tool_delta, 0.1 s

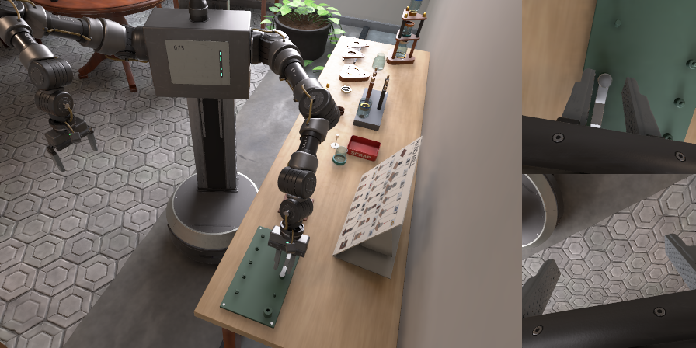R -558 802 865, 0 100 0, -57 0 -82, 110. L 97 977 587, -12 94 -32, -94 0 35, 30. Base. Camera 1764, 2 70 71, 100 -3 0

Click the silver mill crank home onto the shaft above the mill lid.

R500500500 L491499527500499501500 B500500500
